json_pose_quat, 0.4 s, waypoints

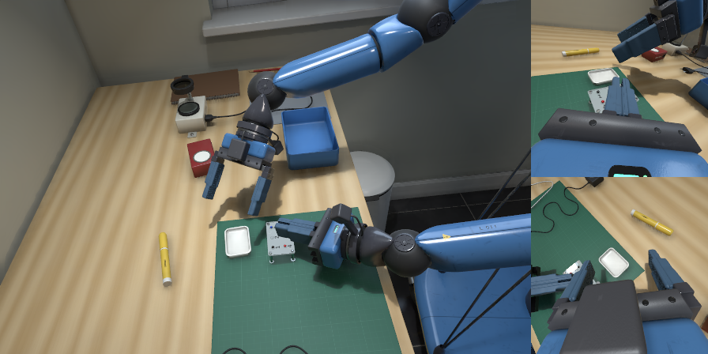R 714 79 86, 33 69 -65, 90 -43 1, 94. L 612 120 53, 91 -38 -18, -39 -92 0, 3. Camera 556 597 642, 12 -72 -69, -99 -7 -10
{"right": {"position": [0.714, 0.079, 0.086], "rotation": [0.222, -0.766, -0.487, -0.355], "gripper": 0.094}, "left": {"position": [0.612, 0.120, 0.053], "rotation": [0.127, 0.752, -0.152, 0.629], "gripper": 0.003}}

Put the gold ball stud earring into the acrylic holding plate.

{"right": {"position": [0.713, 0.079, 0.086], "rotation": [0.221, -0.767, -0.487, -0.355]}, "left": {"position": [0.612, 0.119, 0.052], "gripper": 0.000}}
